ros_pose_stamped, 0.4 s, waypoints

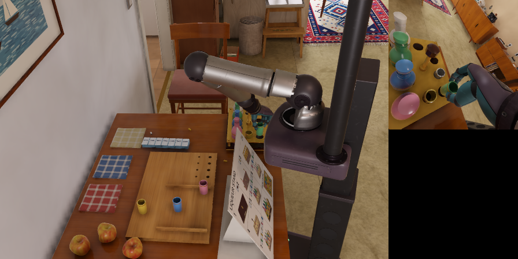R 271 -295 113, 0 0 -100, -47 -88 0, 27, tips 16 26 124, 23 67 125, 6 68 125, -10 43 56, -22 42 51. Base. Camera -72 1106 1200, 34 -72 -61, -92 -38 -7
pose: {position: {x: 0.2708, y: -0.2952, z: 0.1126}, orientation: {x: -0.970, y: 0.242, z: -0.002, w: 0.001}}
gripper: {position: 0.0265}
thumb: {thumb_x: 0.0158, thumb_y: 0.0259, thumb_z: 0.1241}
index: {index_x: 0.0234, index_y: 0.0672, index_z: 0.1253}
middle: {middle_x: 0.0057, middle_y: 0.0677, middle_z: 0.1253}
ring: {ring_x: -0.0098, ring_y: 0.0426, ring_z: 0.0561}
little: {little_x: -0.0220, little_y: 0.0418, little_z: 0.0513}
base: {forward: 0.0000, left: 0.0000, turn_left: 0.000}

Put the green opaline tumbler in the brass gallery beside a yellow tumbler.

pose: {position: {x: 0.2700, y: -0.2955, z: 0.1051}, orientation: {x: -0.970, y: 0.244, z: -0.002, w: 0.000}}
gripper: {position: 0.0117}
thumb: {thumb_x: 0.0165, thumb_y: 0.0373, thumb_z: 0.1213}
index: {index_x: 0.0227, index_y: 0.0620, index_z: 0.1241}
middle: {middle_x: 0.0056, middle_y: 0.0618, middle_z: 0.1232}
ring: {ring_x: -0.0099, ring_y: 0.0426, ring_z: 0.0558}
little: {little_x: -0.0214, little_y: 0.0410, little_z: 0.0521}
base: {forward: 0.0001, left: 0.0000, turn_left: 0.000}
